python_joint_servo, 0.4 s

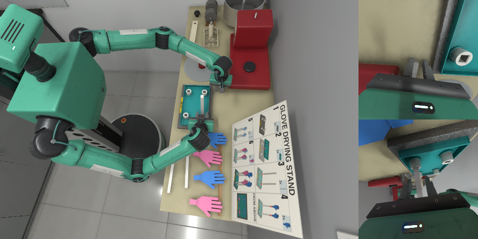R joints 38 7 -18 89 -113 92 131, 642 -11 894, 3 81 -59, -100 5 1, 36. L joints 70 23 -69 64 -112 93 -62, 735 180 817, 0 0 -100, -99 16 0, 24. Torso joints 576. Base. Camera 662 -399 1739, -15 39 -91, 99 7 -13
right.servo_j([0.662, 0.120, -0.318, 1.558, -1.965, 1.611, 2.282])
right.gripper.move(0.036)
left.servo_j([1.224, 0.401, -1.205, 1.125, -1.961, 1.625, -1.080])
left.gripper.move(0.024)
torso.move(0.576)
base.move(0.000, 0.000, 0.000)

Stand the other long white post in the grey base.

left.servo_j([1.220, 0.413, -1.206, 1.147, -1.958, 1.627, -1.086])
